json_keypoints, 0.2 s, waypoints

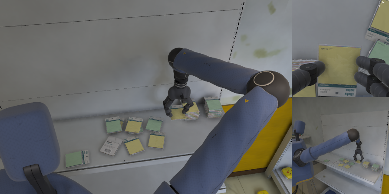R 810 -148 109, -1 0 -100, -46 89 1, 52, tips 0 -38 177, 15 36 178, -15 36 178. Base. Camera -138 -337 1082, 69 27 -67, 35 -94 -1
{"arm": {"points": [810.7, -148.7, 228.8, 826.3, -180.2, 108.5, 793.6, -116.2, 109.0], "thumb": [0.0, -38.0, 176.6], "index": [15.2, 36.4, 178.1], "middle": [-15.2, 36.3, 178.2]}, "base": [0.0, 0.0, 0.000]}

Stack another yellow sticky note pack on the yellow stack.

{"arm": {"points": [855.8, -172.4, 229.1, 869.4, -197.7, 109.2, 842.0, -147.5, 109.1], "thumb": [0.0, -27.9, 174.4], "index": [15.2, 28.8, 176.7], "middle": [-15.2, 28.7, 176.9]}}
